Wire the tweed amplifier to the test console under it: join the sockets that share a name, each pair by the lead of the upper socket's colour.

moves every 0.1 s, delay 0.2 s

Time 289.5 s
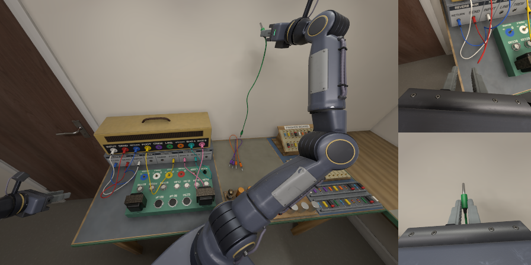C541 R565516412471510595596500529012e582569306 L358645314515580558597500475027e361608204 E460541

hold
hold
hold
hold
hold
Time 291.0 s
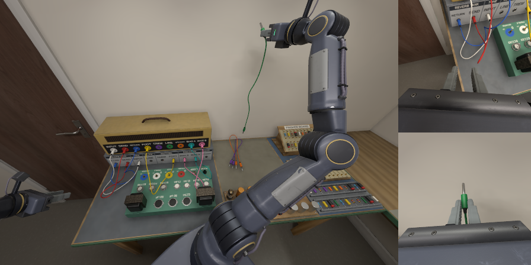C541 R565516412471510595596500529012e582569306 L358645314515580558597500475027e361608204 E460541

hold
hold
hold
hold
hold
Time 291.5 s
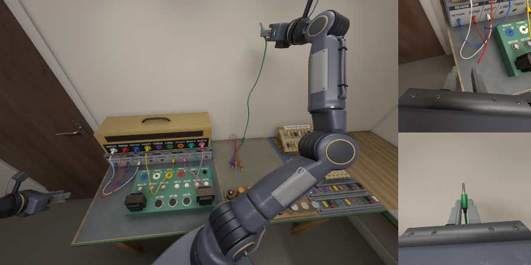C541 R565516412471510595596500529012e582569306 L358645314515580558597500475027e361608204 E460541

hold
hold
hold
hold
hold
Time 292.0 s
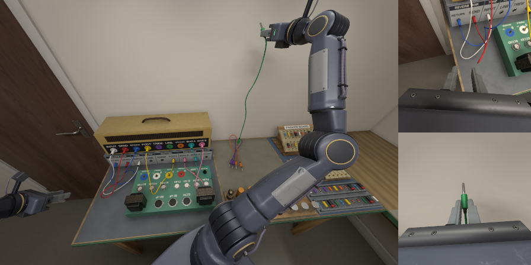C541 R565516412471510595596500529012e582569306 L358645314515580558597500475027e361608204 E460541

hold
hold
hold
hold
hold
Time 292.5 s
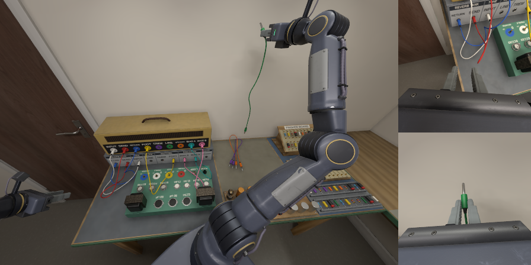C541 R565516412471510595596500529012e582569306 L358645314515580558597500475027e361608204 E460541

hold
hold
hold
hold
hold
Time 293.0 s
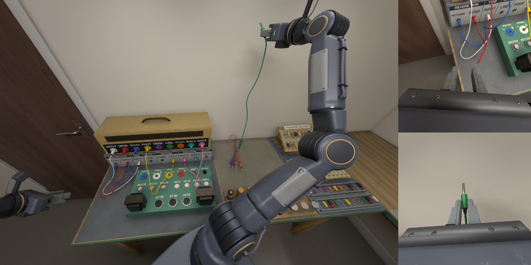C541 R565516412471510595596500529012e582569306 L358645314515580558597500475027e361608204 E460541

hold
hold
hold
hold
hold
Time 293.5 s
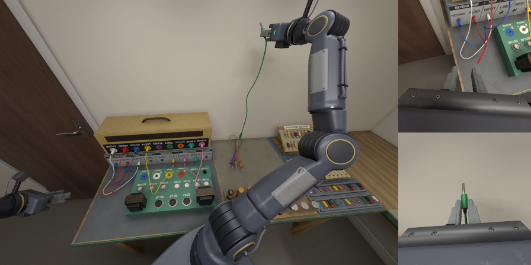C541 R565516412471510595596500529012e582569306 L358645314515580558597500475027e361608204 E460541

hold
hold
hold
hold
hold
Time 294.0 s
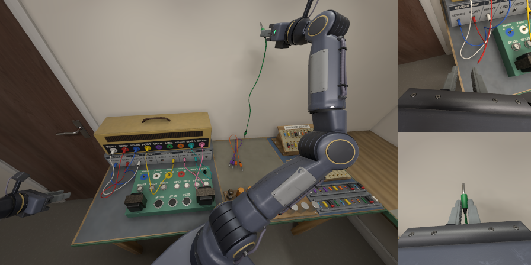C541 R565516412471510595596500529012e582569306 L358645314515580558597500475027e361608204 E460541

hold
hold
hold
hold
hold
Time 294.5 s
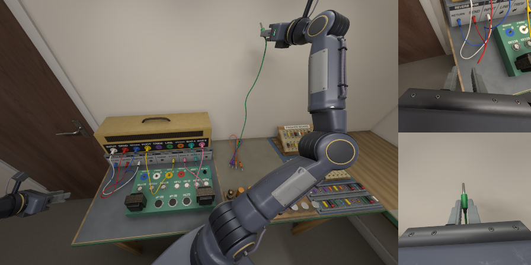C541 R565516412471510595596500529012e582569306 L358645314515580558597500475027e361608204 E460541

hold
hold
hold
hold
hold
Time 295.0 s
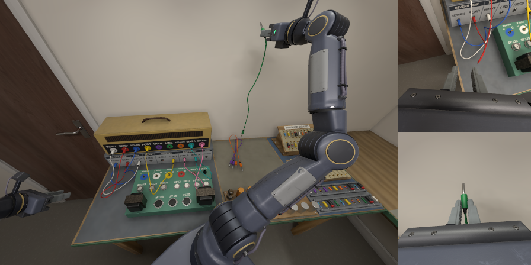C541 R565516412471510595596500529012e582569306 L358645314515580558597500475027e361608204 E460541

hold
hold
hold
hold
hold
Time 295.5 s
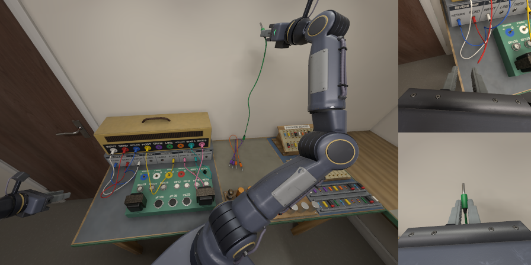C541 R565516412471510595596500529012e582569306 L358645314515580558597500475027e361608204 E460541

hold
hold
hold
hold
hold
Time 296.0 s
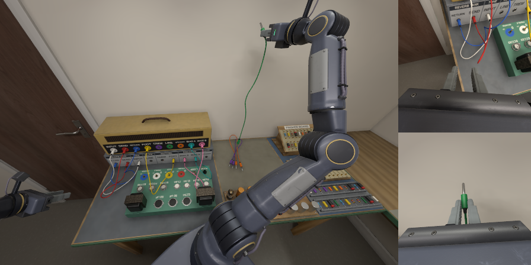C541 R565516412471510595596500529012e582569306 L358645314515580558597500475027e361608204 E460541

hold
hold
hold
hold
hold
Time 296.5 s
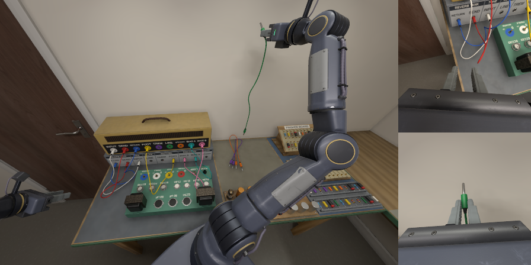C541 R565516412471510595596500529012e582569306 L358645314515580558597500475027e361608204 E460541

hold
hold
hold
hold
hold
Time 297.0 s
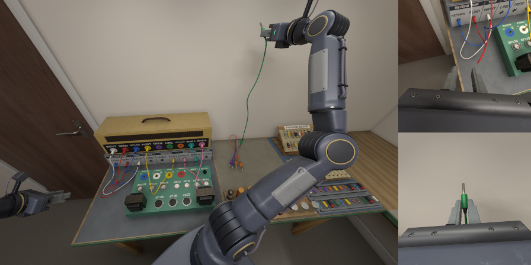C541 R565516412471510595596500529012e582569306 L358645314515580558597500475027e361608204 E460541

hold
hold
hold
hold
hold
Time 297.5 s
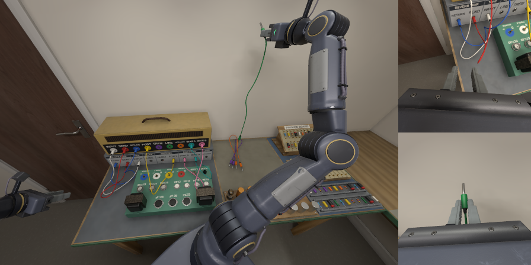C541 R565516412471510595596500529012e582569306 L358645314515580558597500475027e361608204 E460541

hold
hold
hold
hold
hold
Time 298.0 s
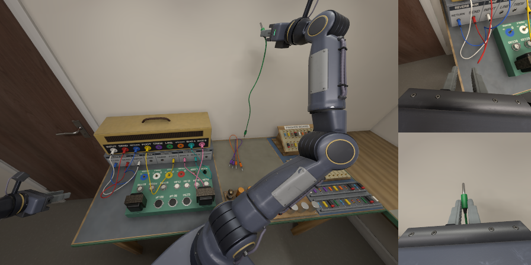C541 R565516412471510595596500529012e582569306 L358645314515580558597500475027e361608204 E460541

hold
hold
hold
hold
hold
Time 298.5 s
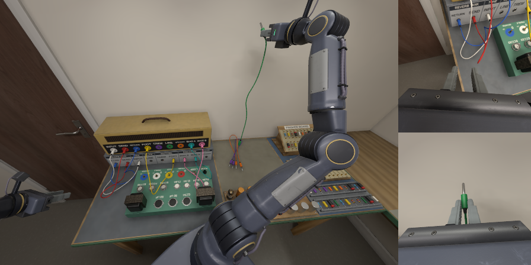C541 R565516412471510595596500529012e582569306 L358645314515580558597500475027e361608204 E460541

hold
hold
hold
hold
hold
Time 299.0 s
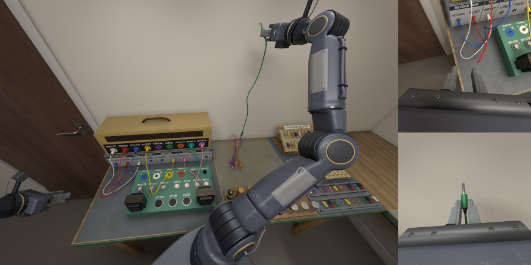C541 R565516412471510595596500529012e582569306 L358645314515580558597500475027e361608204 E460541

hold
hold
hold
hold
hold
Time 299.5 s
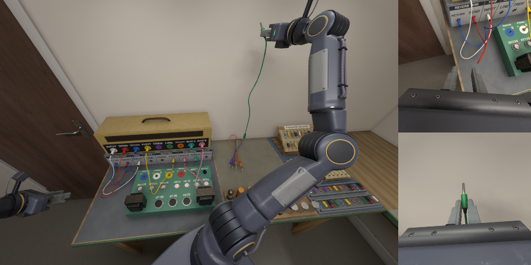C541 R565516412471510595596500529012e582569306 L358645314515580558597500475027e361608204 E460541

hold
hold
hold
hold
hold
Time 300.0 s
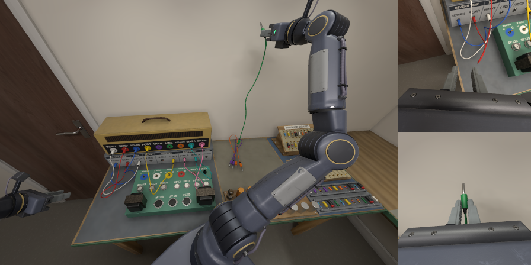C541 R565516412471510595596500529012e582569306 L358645314515580558597500475027e361608204 E460541

hold
hold
hold
hold
hold
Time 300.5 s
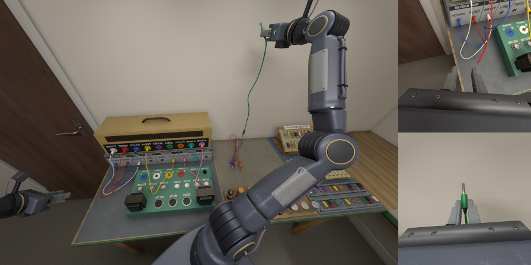C541 R565516412471510595596500529012e582569306 L358645314515580558597500475027e361608204 E460541

hold
hold
hold
hold
hold
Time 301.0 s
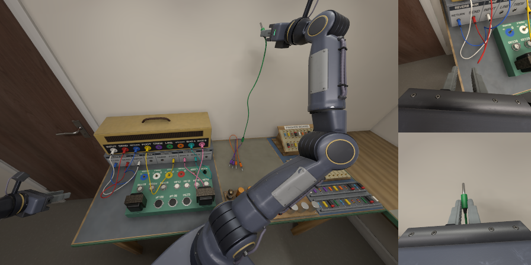C541 R565516412471510595596500529012e582569306 L358645314515580558597500475027e361608204 E460541

hold
hold
hold
hold
hold
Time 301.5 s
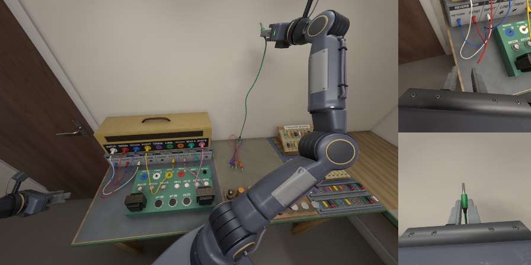C541 R565516412471510595596500529012e582569306 L358645314515580558597500475027e361608204 E460541

hold
hold
hold
hold
hold
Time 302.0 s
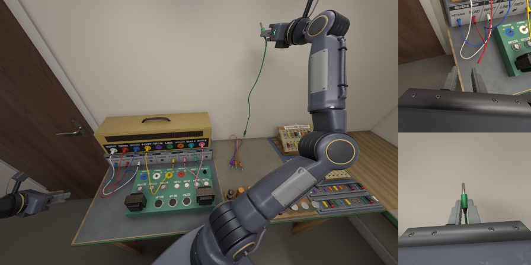C541 R565516412471510595596500529012e582569306 L358645314515580558597500475027e361608204 E460541

hold
hold
hold
hold
hold
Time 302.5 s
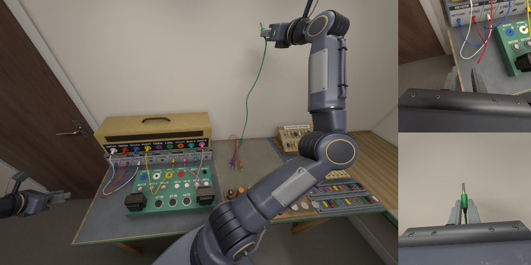C541 R565516412471510595596500529012e582569306 L358645314515580558597500475027e361608204 E460541

hold
hold
hold
hold
hold
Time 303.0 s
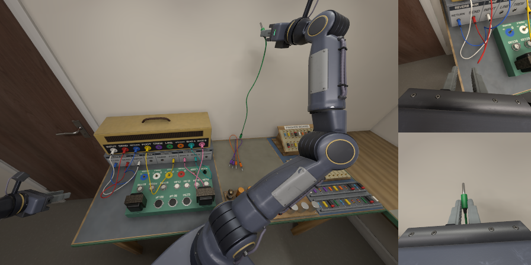C541 R565516412471510595596500529012e582569306 L358645314515580558597500475027e361608204 E460541

hold
hold
hold
hold
hold
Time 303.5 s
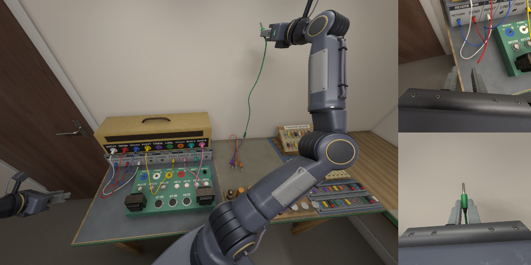C541 R565516412471510595596500529012e582569306 L358645314515580558597500475027e361608204 E460541

hold
hold
hold
hold
hold
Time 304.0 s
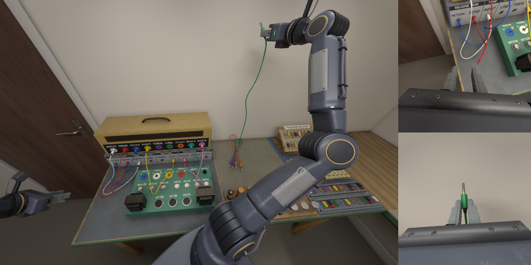C541 R565516412471510595596500529012e582569306 L358645314515580558597500475027e361608204 E460541

hold
hold
hold
hold
hold
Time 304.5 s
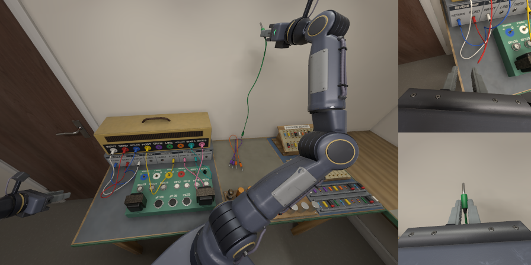C541 R565516412471510595596500529012e582569306 L358645314515580558597500475027e361608204 E460541

hold
hold
hold
hold
hold
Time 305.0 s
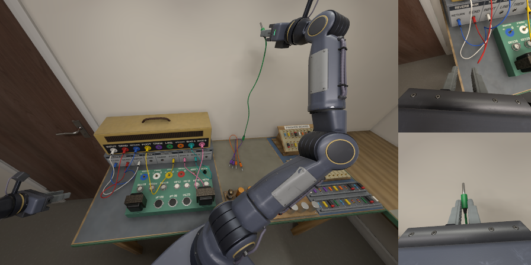C541 R565516412471510595596500529012e582569306 L358645314515580558597500475027e361608204 E460541

hold
hold
hold
hold
hold
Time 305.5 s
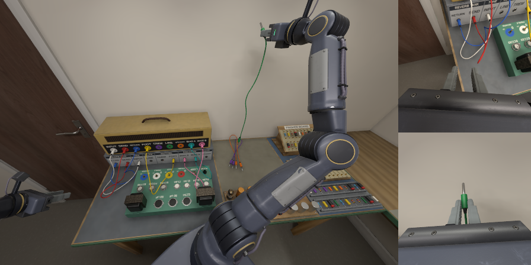C541 R565516412471510595596500529012e582569306 L358645314515580558597500475027e361608204 E460541

hold
hold
hold
hold
hold
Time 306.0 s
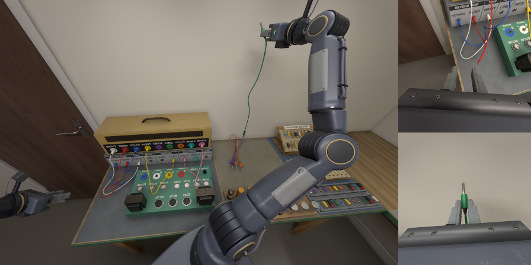C541 R565516412471510595596500529012e582569306 L358645314515580558597500475027e361608204 E460541

hold
hold
hold
hold
hold
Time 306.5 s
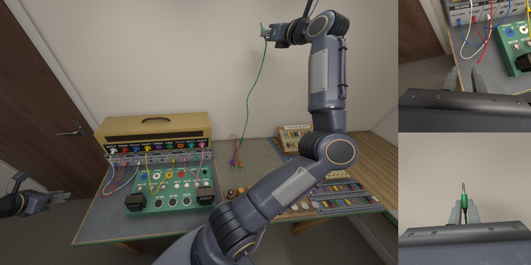C541 R565516412471510595596500529012e582569306 L358645314515580558597500475027e361608204 E460541

hold
hold
hold
hold
hold
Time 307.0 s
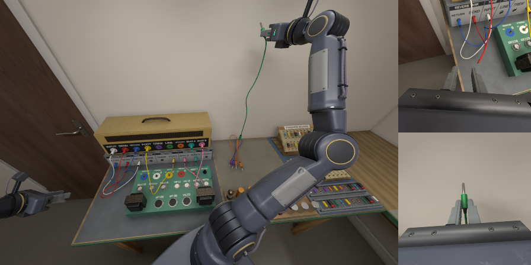C541 R565516412471510595596500529012e582569306 L358645314515580558597500475027e361608204 E460541

hold
hold
hold
hold
hold
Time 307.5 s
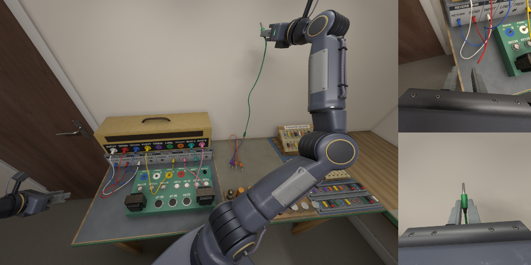C541 R565516412471510595596500529012e582569306 L358645314515580558597500475027e361608204 E460541

hold
hold
hold
hold
hold
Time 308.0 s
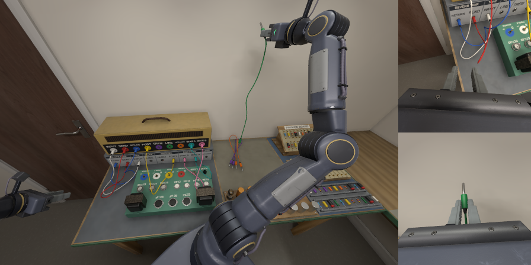C541 R565516412471510595596500529012e582569306 L358645314515580558597500475027e361608204 E460541

hold
hold
hold
hold
hold
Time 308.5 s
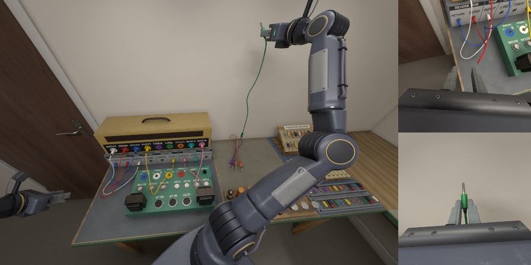C541 R565516412471510595596500529012e582569306 L358645314515580558597500475027e361608204 E460541

hold
hold
hold
hold
hold
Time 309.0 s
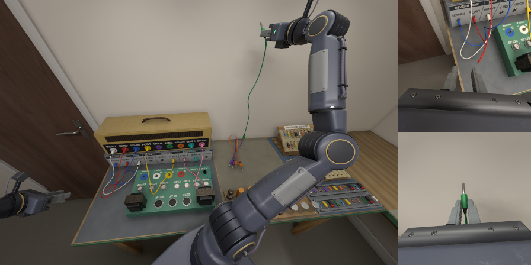C541 R565516412471510595596500529012e582569306 L358645314515580558597500475027e361608204 E460541

hold
hold
hold
hold
hold
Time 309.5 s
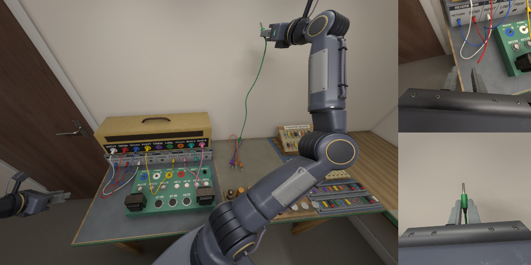C541 R565516412471510595596500529012e582569306 L358645314515580558597500475027e361608204 E460541

hold
hold
hold
hold
hold
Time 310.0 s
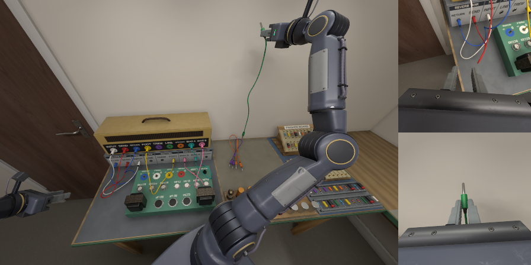C541 R565516412471510595596500529012e582569306 L358645314515580558597500475027e361608204 E460541

hold
hold
hold
hold
hold
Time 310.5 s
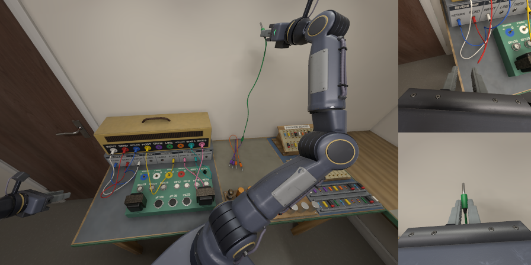C541 R565516412471510595596500529012e582569306 L358645314515580558597500475027e361608204 E460541

hold
hold
hold
hold
hold
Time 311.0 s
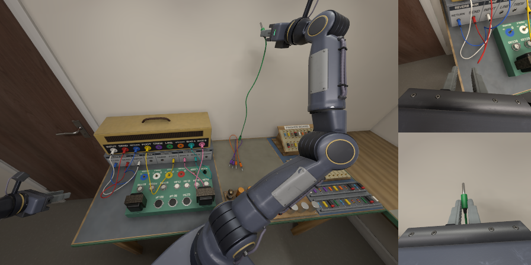C541 R565516412471510595596500529012e582569306 L358645314515580558597500475027e361608204 E460541

hold
hold
hold
hold
hold
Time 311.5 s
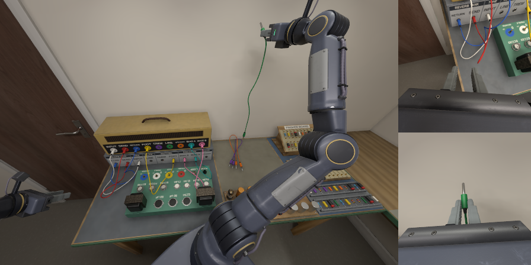C541 R565516412471510595596500529012e582569306 L358645314515580558597500475027e361608204 E460541

hold
hold
hold
hold
hold
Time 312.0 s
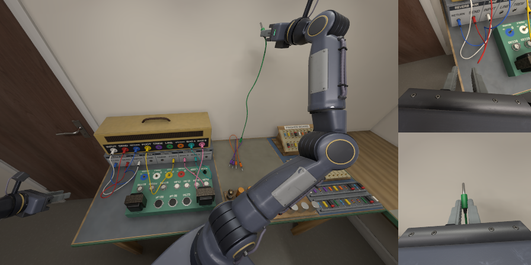C541 R565516412471510595596500529012e582569306 L358645314515580558597500475027e361608204 E460541

hold
hold
hold
hold
hold
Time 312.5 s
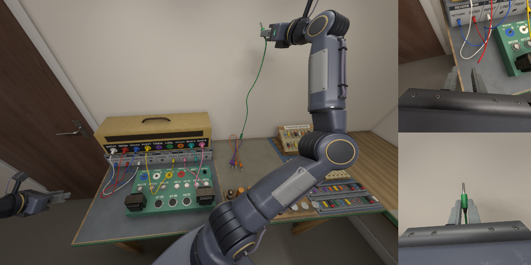C541 R565516412471510595596500529012e582569306 L358645314515580558597500475027e361608204 E460541

hold
hold
hold
hold
hold
